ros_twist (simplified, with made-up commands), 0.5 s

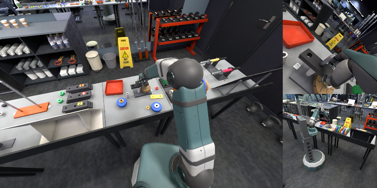R 604 298 899, 0 0 -100, 89 46 0, 29, tips 15 26 124, 21 70 125, 5 70 125. Base. Head 11 53. Camera 13 188 1543, 60 12 -79, 19 -98 0

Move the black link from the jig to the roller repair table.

twist: {linear: {x: 0.000, y: 0.000, z: 0.168}, angular: {x: 0.00, y: 0.00, z: 0.00}}
gripper: {position: 0.014}
thumb: {thumb_x: 0.000, thumb_y: 0.000, thumb_z: 0.000}
index: {index_x: 0.000, index_y: 0.000, index_z: 0.000}
middle: {middle_x: 0.000, middle_y: 0.000, middle_z: 0.000}
cmd_vel: {linear: {x: 0.000, y: 0.000}, angular: {z: 0.000}}
head: {pan: 0.00, tilt: 0.00}
